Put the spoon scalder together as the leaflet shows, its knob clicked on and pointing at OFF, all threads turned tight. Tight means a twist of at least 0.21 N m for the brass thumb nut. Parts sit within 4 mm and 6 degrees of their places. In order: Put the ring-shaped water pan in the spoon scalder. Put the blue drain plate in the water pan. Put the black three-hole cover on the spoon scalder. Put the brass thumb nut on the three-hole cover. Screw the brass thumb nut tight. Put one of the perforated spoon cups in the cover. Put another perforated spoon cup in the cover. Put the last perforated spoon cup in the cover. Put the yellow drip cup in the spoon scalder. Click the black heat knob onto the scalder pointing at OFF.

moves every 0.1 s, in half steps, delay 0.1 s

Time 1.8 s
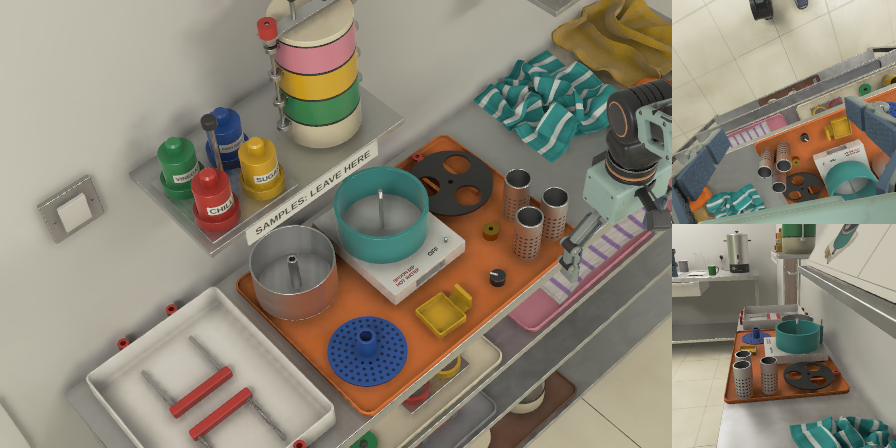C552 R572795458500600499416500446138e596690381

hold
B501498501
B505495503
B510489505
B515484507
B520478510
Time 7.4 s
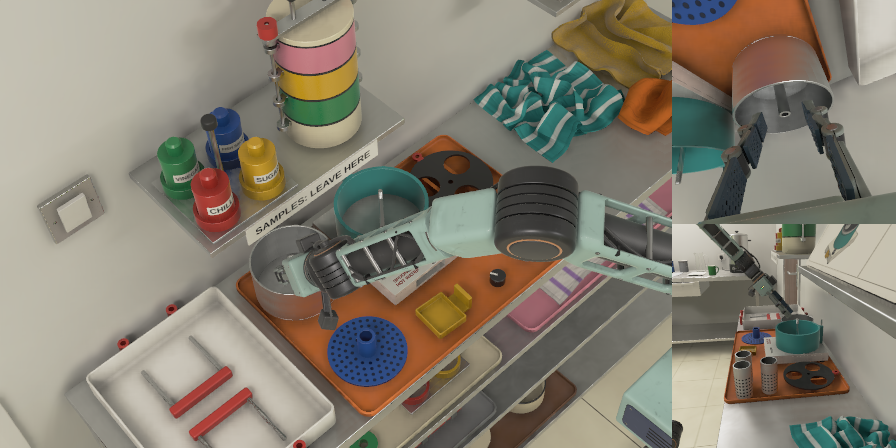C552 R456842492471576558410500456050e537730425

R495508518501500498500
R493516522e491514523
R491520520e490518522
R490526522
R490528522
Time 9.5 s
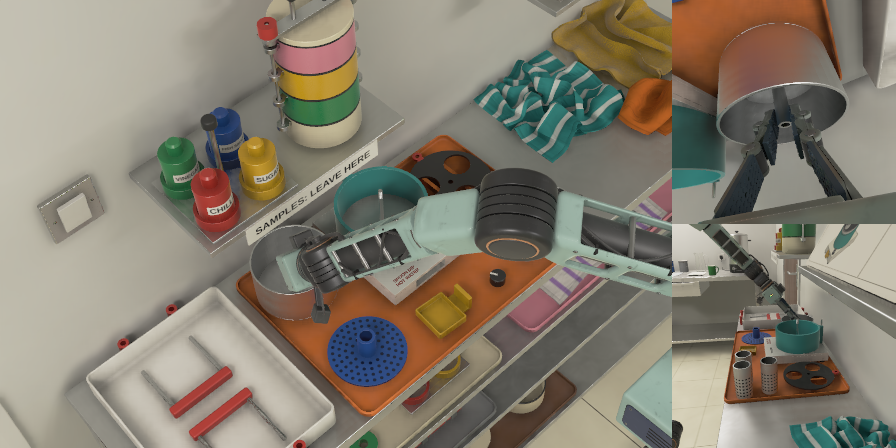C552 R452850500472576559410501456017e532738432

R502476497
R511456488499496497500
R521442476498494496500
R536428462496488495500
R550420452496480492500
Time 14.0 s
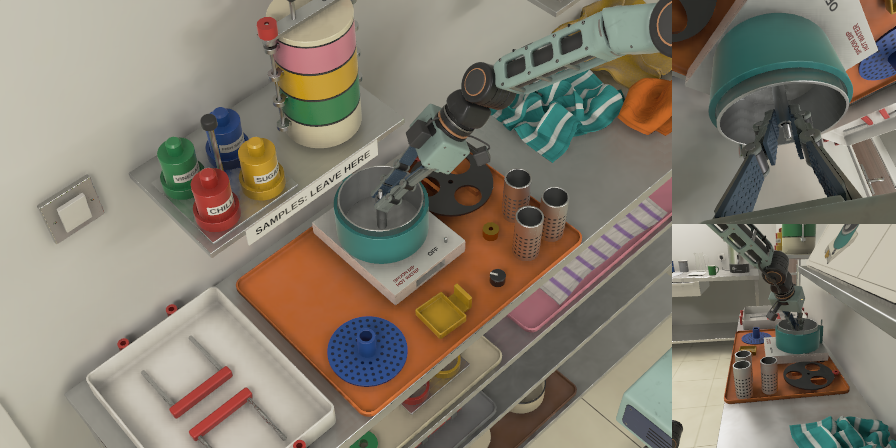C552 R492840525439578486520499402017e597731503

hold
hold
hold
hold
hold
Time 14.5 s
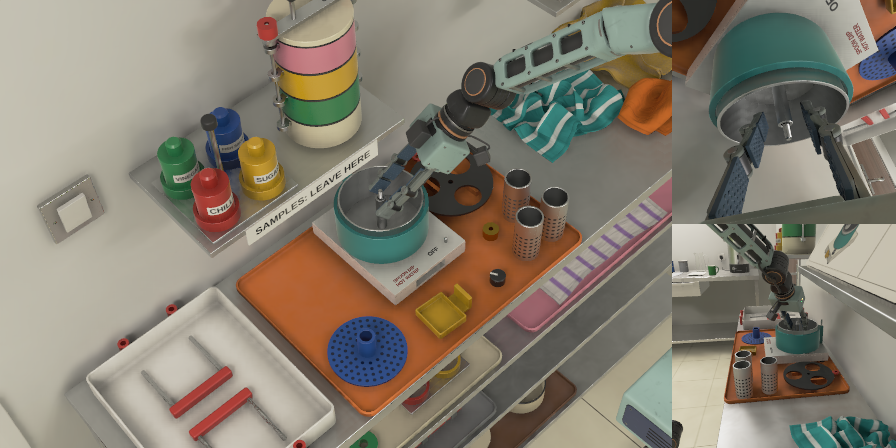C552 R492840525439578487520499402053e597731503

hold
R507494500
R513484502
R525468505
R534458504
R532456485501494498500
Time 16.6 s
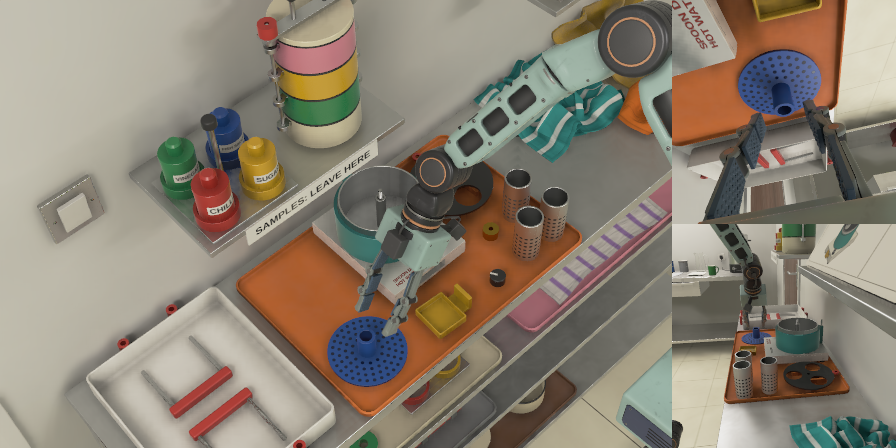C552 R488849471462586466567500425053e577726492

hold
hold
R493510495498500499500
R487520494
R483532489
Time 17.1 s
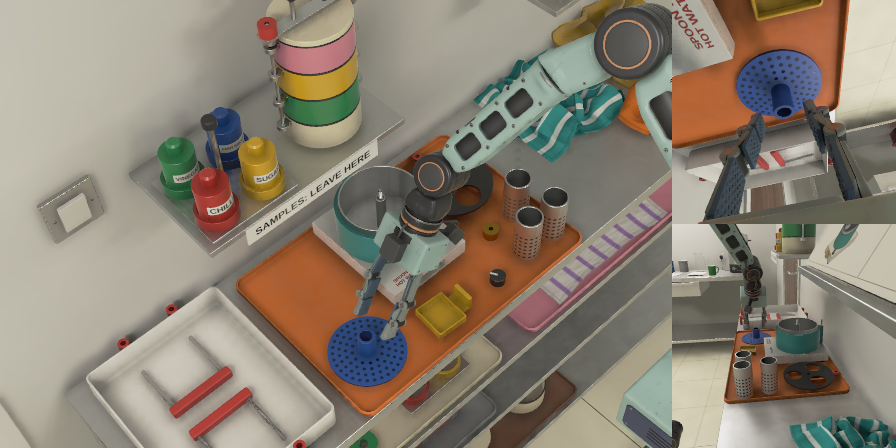C552 R487851470462586465567499425053e576727493

R482536488
R487532487
R490520490
R495510497
hold
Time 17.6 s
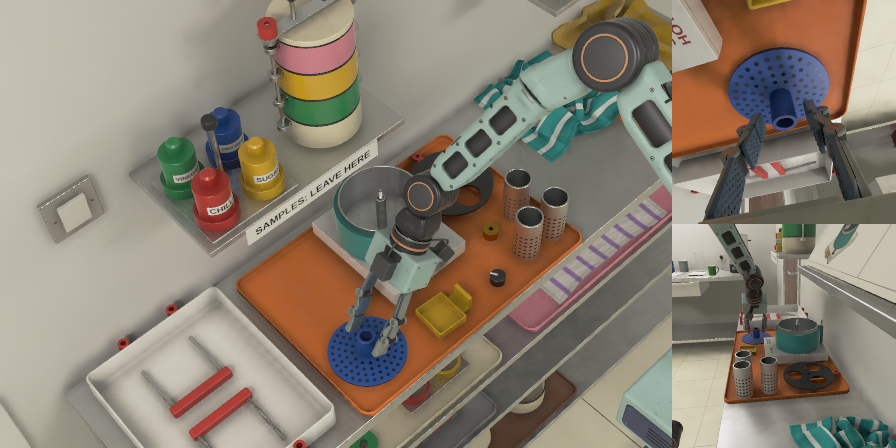C552 R484858467462586465567499425053e570733493

R500500500
hold
hold
hold
R500500500500500500474
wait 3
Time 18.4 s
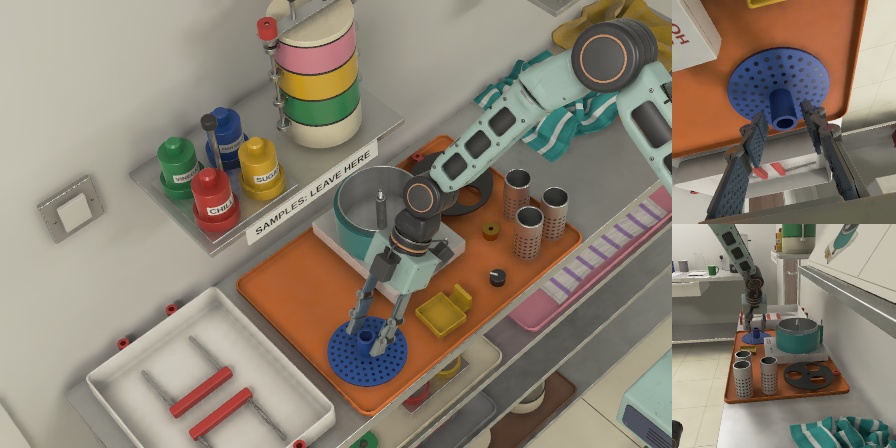C552 R484858467462586465567499425040e570734493

hold
hold
R502490501
R502474501500500500495
R509450511502502501500
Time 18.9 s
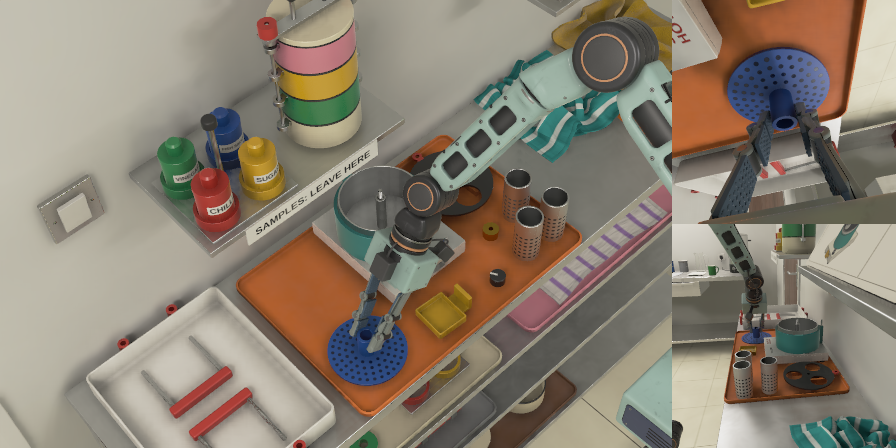C552 R484857467462586465566499425030e570733493

R522428525502504504500
R535414538504506505500
R541412547504508508500e576436481
R542418553503510507500
R542422563502510508500
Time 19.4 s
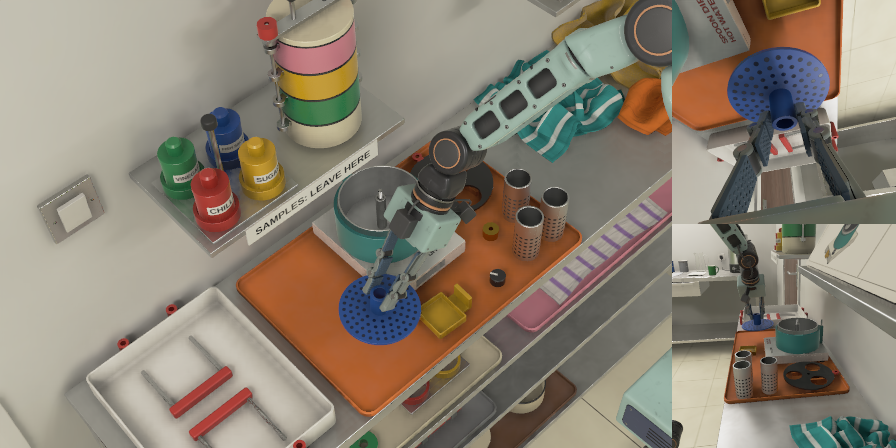C552 R491837476456585471562505421030e584719489

R537432574502510508500
R534442586500510507500
R522456595497510505500
R511470602495512504500
R496480606496512499500
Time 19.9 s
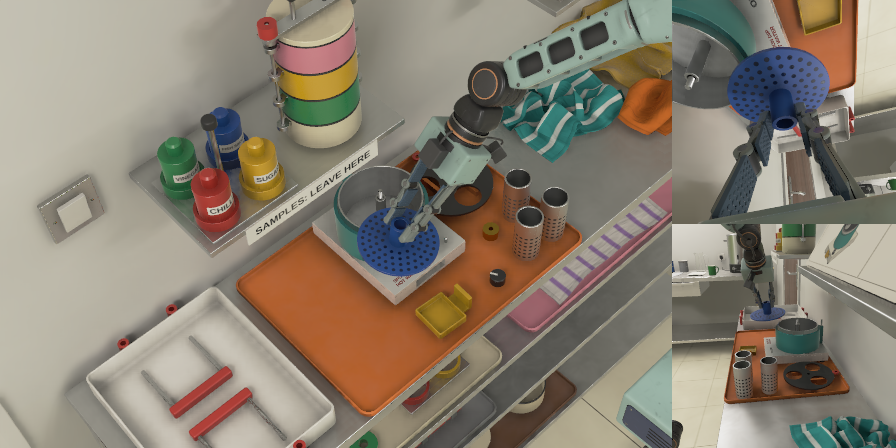C552 R500821499449582475553508416030e602712488

R478488604495512494500
R467496591495510489500
R464502575497508486500
R468510553501506488500
R481522528502504494500
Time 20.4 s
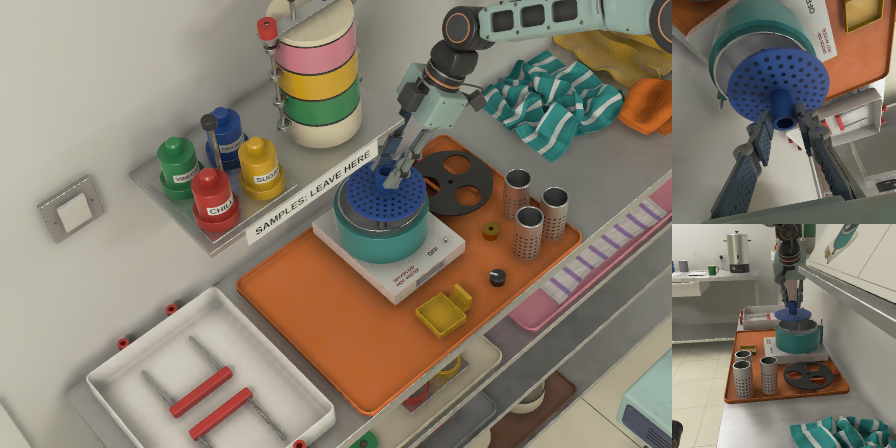C552 R493819523454585475546499411030e594721495

R492530512
R498530503
R498524499
hold
hold
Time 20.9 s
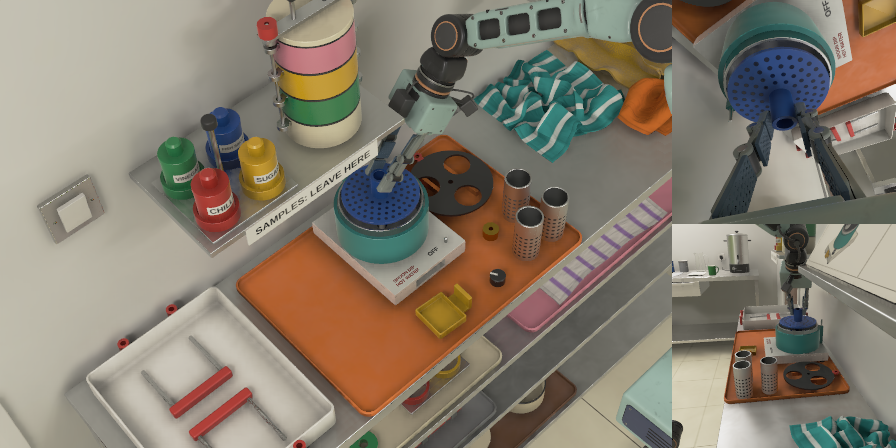C552 R492826525455586477545499411030e589727498

hold
hold
R500504500497500501500
R500506500
R500510500
R500510500
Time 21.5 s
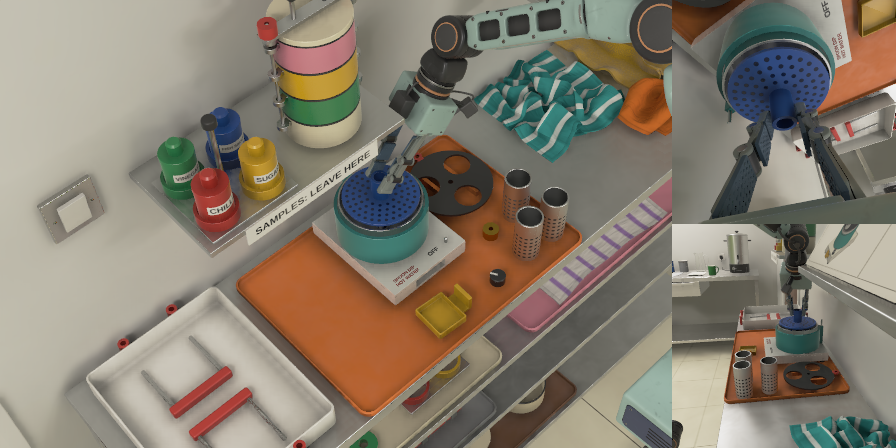C552 R492826525455586476545498411030e589728499

R500512500
R500512500
hold
hold
hold
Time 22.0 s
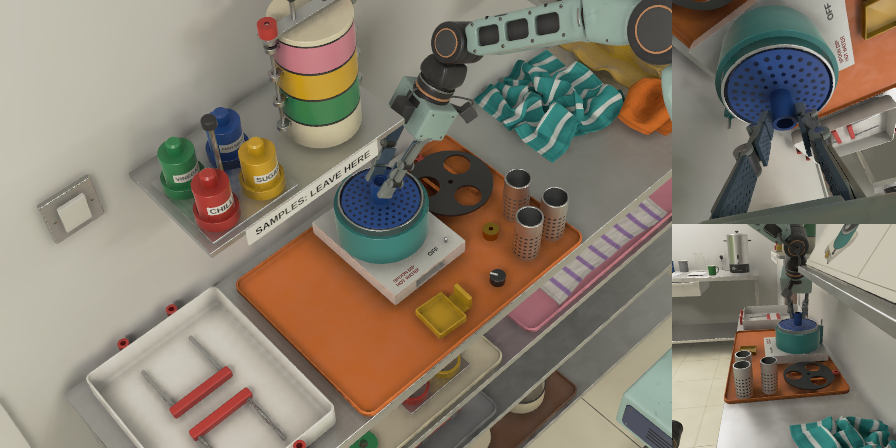C552 R492829525455586476545499411030e589729499

R500516500
R500536500
R499554502
R501560503
R502556501
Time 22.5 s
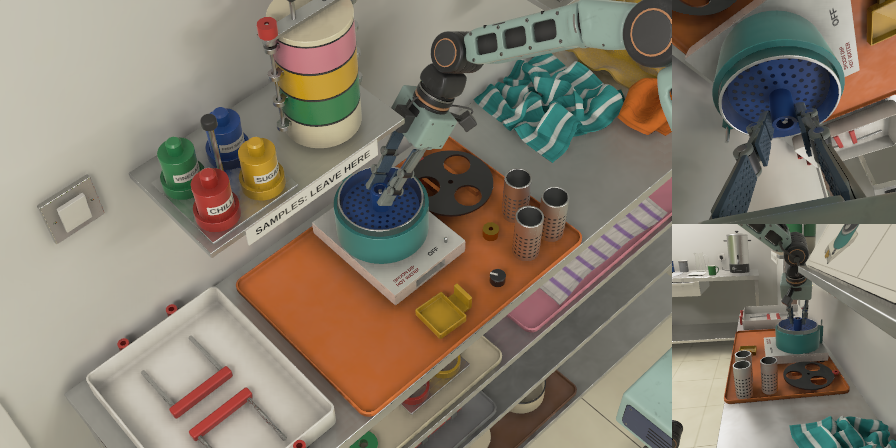C552 R491836525455586476545498411030e588732501

R500542500
R500528500
R500520500
hold
R500502500
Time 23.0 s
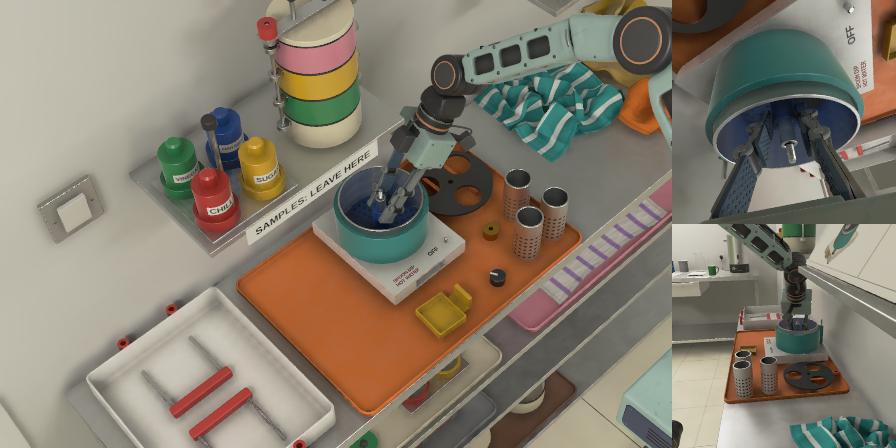C552 R492847525455586476545498411030e587739504

hold
hold
R500500500500500500515
hold
hold
R500500500
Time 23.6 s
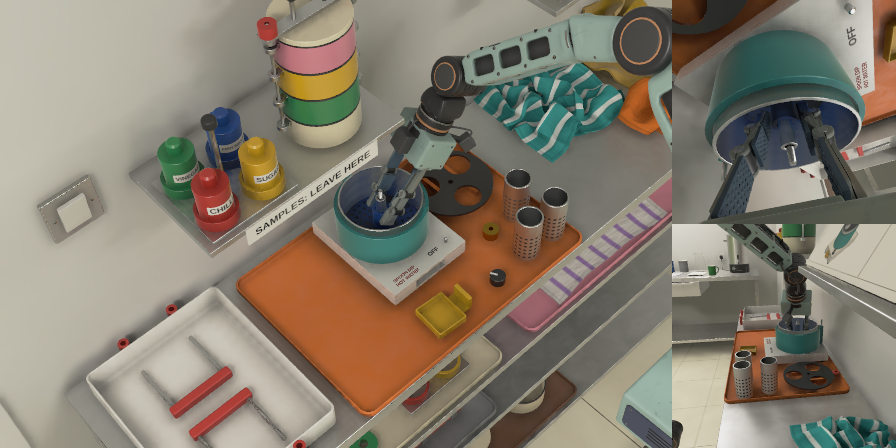C552 R492847525455586476545499411042e587739504

R502496501
R508488503
R514472507
R524456511
R530442516499504497500
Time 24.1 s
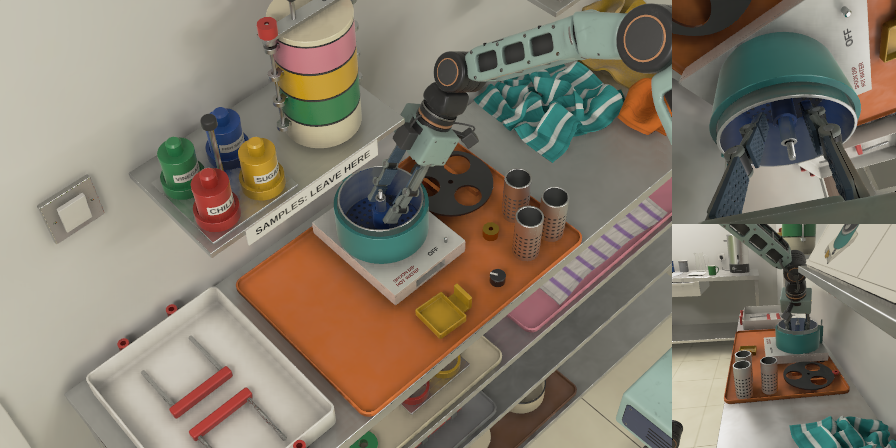C552 R493844526454586476545499411045e588737504

R534432521500508493500
R535440524500512486500
R532462531499518480500
R533490547499524477500
R543512565498530474500
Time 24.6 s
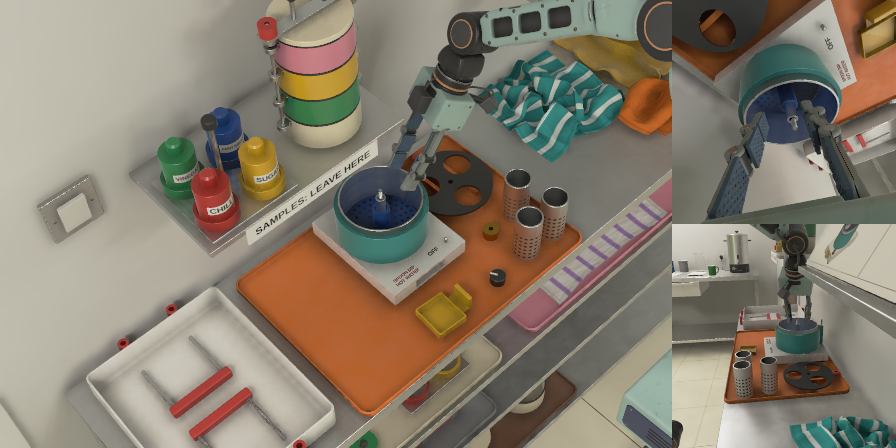C552 R502829532460590480536495407045e591726498

R552528577498534472500
R554538580500536471500
R551548578503536471500
R550552575505536472500
R550558573505536475500
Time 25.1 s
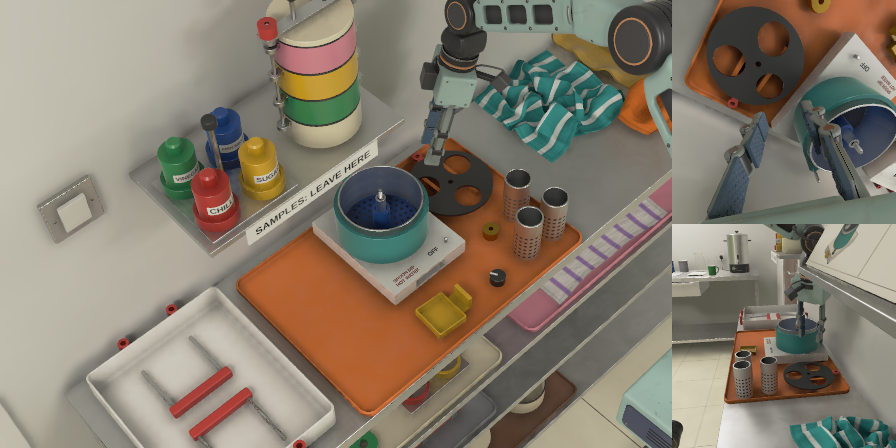C552 R515837552480597489503489401045e582733499

R548560571507534476500
R542558563509530480500
R534554552508524484500
R522542535505516489500
R512532518503508495500
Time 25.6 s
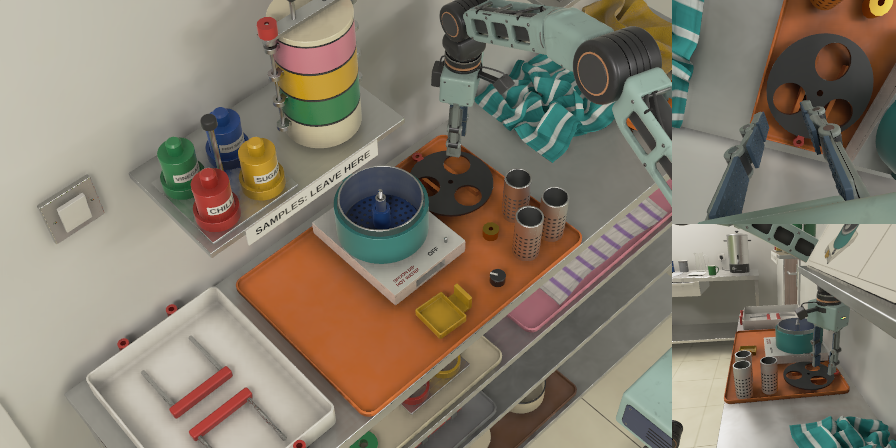C552 R527852570498600497473497404045e574749504

R504522505
hold
hold
hold
R500500500500500500475
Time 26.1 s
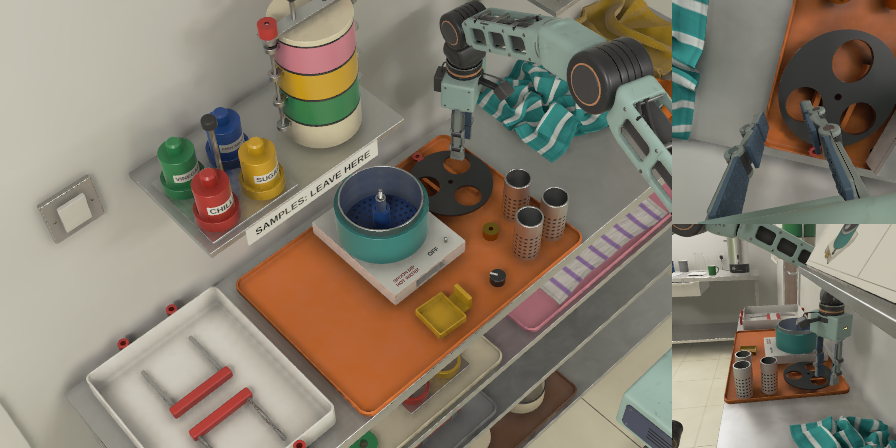C552 R529857572501600499469499405045e573753504

hold
hold
hold
hold
hold
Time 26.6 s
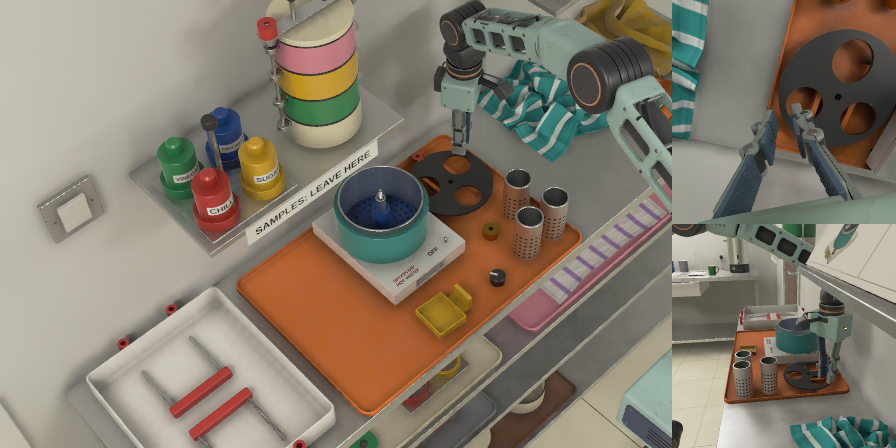C552 R529857572501600499469499405020e573753504

R500506500
R499518502499502497500
R499528502
R497528501
R500518500
hold
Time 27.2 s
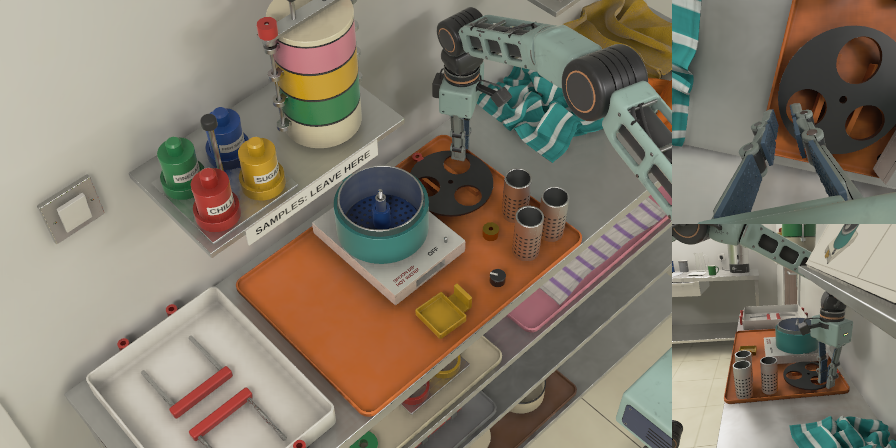C552 R529862572502600498468499405020e572758505

hold
hold
R500500500500500500480
hold
hold
hold
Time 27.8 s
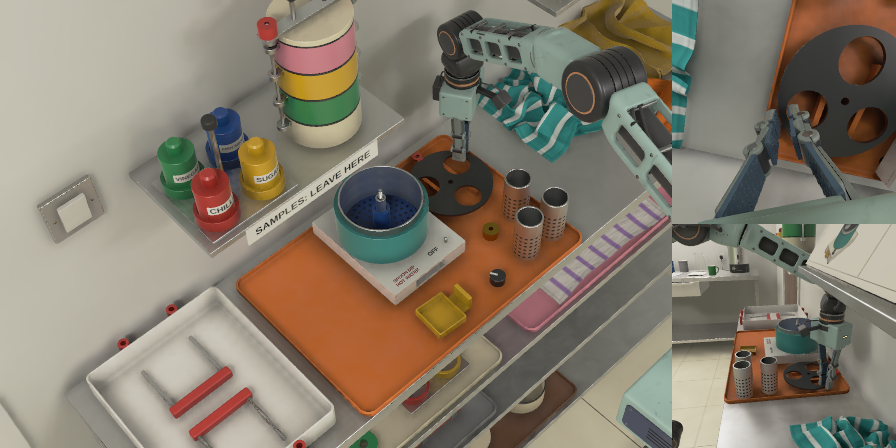C552 R529863572502600499468499405010e572758505

hold
hold
R500490500
R500476500
R503452502498496503500
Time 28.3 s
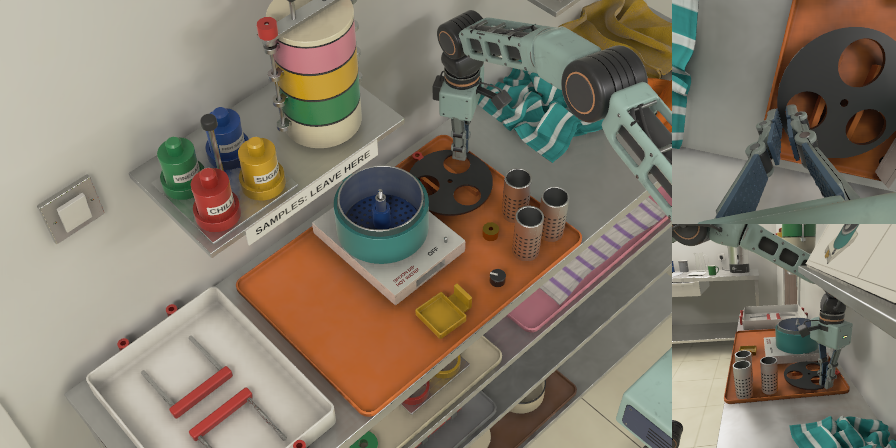C552 R529862572502600499468499405009e572758505

R509428504495494507500
R509414504494492508500
R506416499492490509500
R489430488493492507500
R472440476494498505500
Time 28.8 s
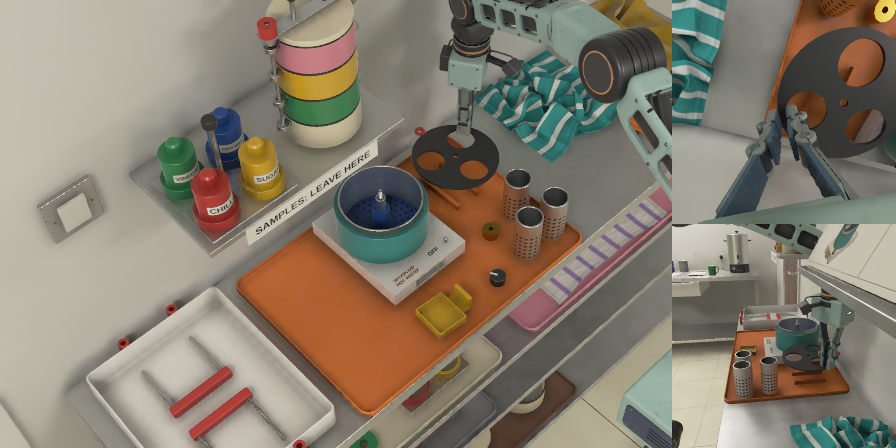C552 R530844573496600495474494404009e577748505

R452448460495500504500
R437458447496502502500
R430468440497504501500
R429478434497506501500
R427486433497506501500
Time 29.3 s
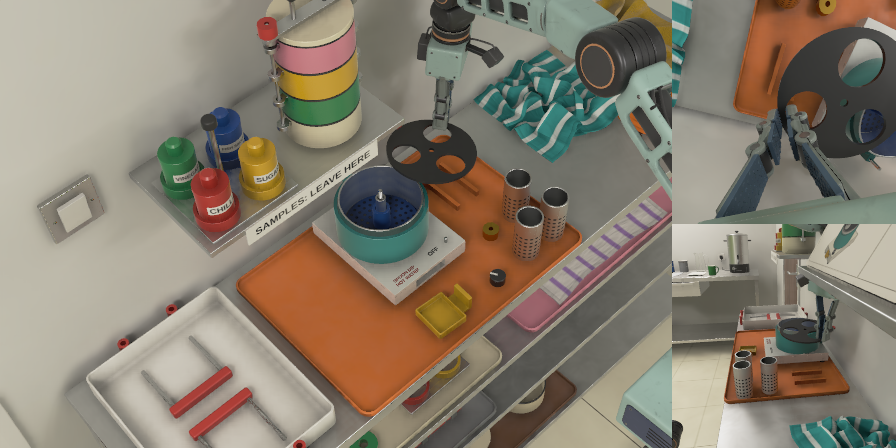C552 R517831562493599492474490404009e573740499

R427490433499506502500
R435494439
R447496450499502502500
R465502466497502501500
R482510483
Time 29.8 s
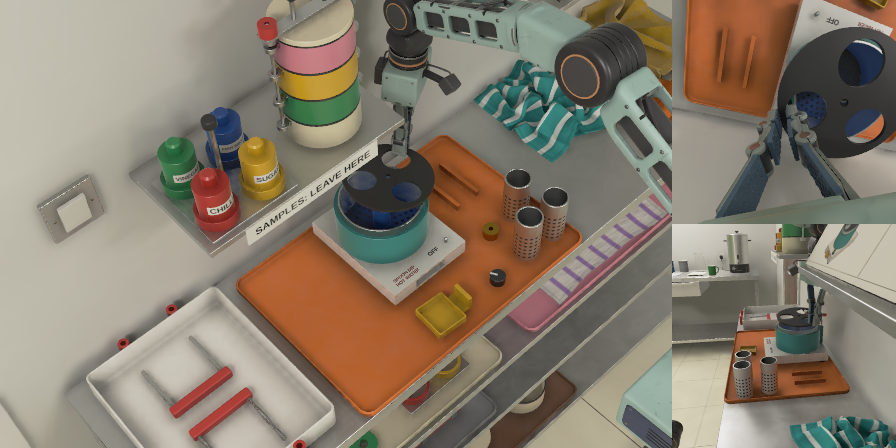C552 R499828545492599492470490405009e565736491

R495512494
hold
R500500500
hold
hold
R500504500501500498500
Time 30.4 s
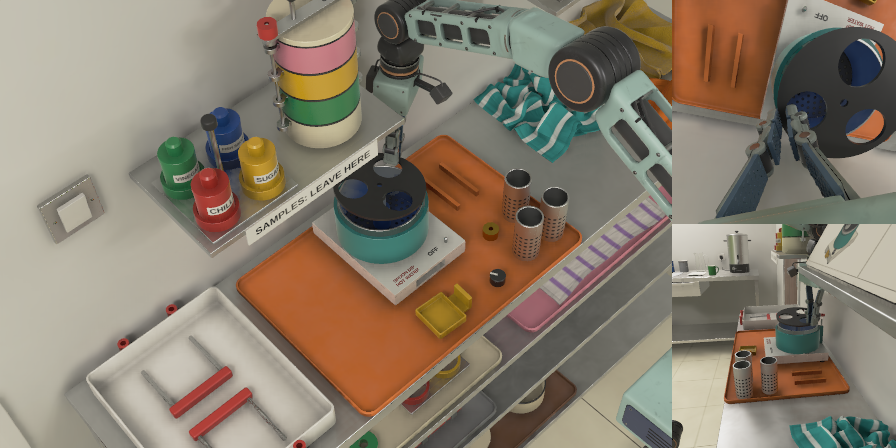C552 R497830543492599491470489405009e563737491

R501510498
R501516498501498498500
R500518500
R498516499505500496500
R498512499508500491500
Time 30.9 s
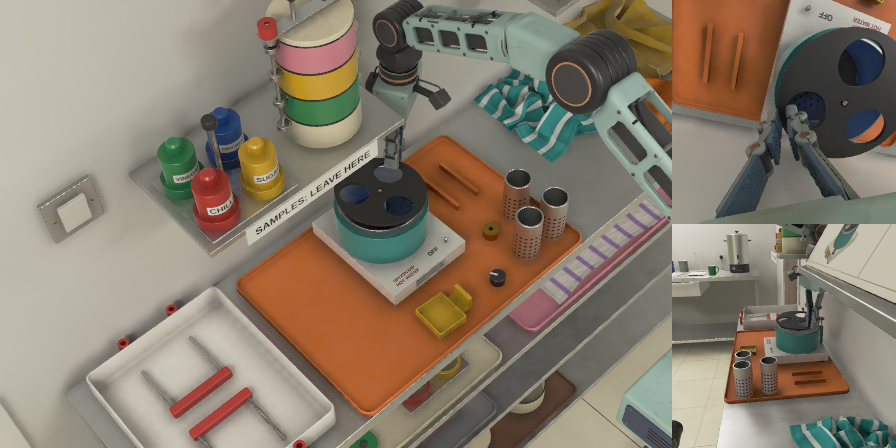C552 R497834543494600492470491405009e562738491

R498506496510500490500
R498502499510500490500
hold
R500502500501500498500
hold
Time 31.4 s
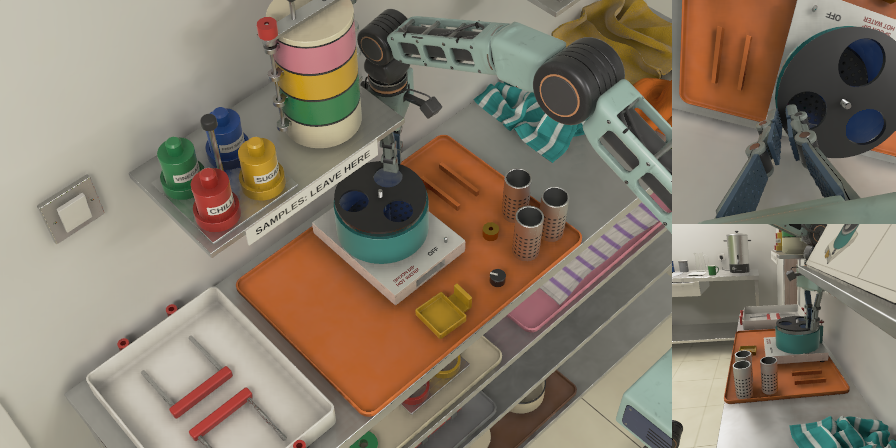C552 R496835542502600499470500405009e558738487

hold
R500502500501500498534
hold
hold
hold
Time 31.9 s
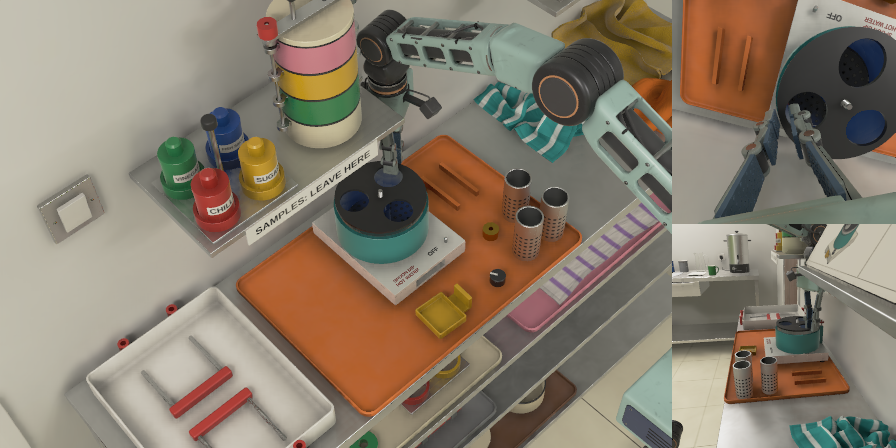C552 R496835542502600500470500405022e558739487

R500498500
hold
R500498500
R500492500
R504486501502504501500
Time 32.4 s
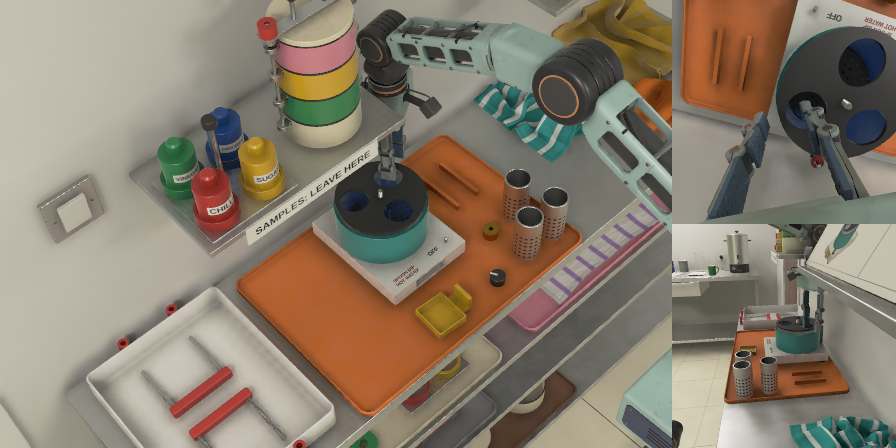C552 R496835542502600500470500405043e558739487

R517486504503516502500
R529490507503528502500
R534490506505534503500
R538488501505538503500
R538478490506542502500
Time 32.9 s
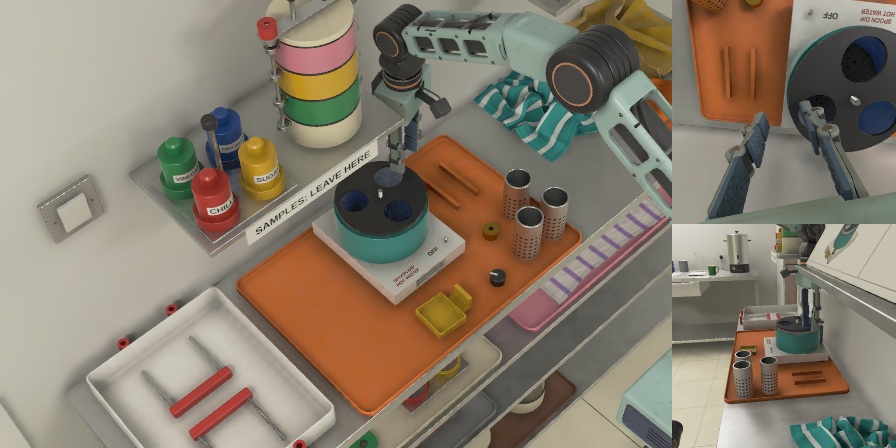C552 R503832544500600503450503413043e561731485

R538468480509548501500
R538466465511556502500
R545472458512564501500
R550492462513566499500
R553514468514566500500
